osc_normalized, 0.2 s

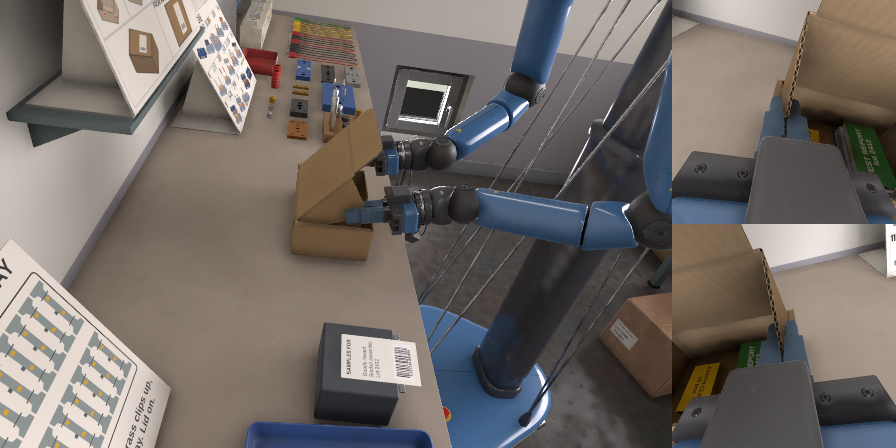R 457 -95 111, 98 -2 -18, -2 -100 -2, 6. L 454 116 108, 98 4 -19, 5 -100 3, 6. Base. Camera 595 841 623, -13 -79 -59, -99 5 15

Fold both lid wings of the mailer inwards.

[-0.013, -0.003, -0.037, -0.020, -0.087, 0.043, 1.00, -0.014, 0.007, -0.034, 0.036, -0.079, -0.050, 1.00, 0.000, 0.000, 0.000]
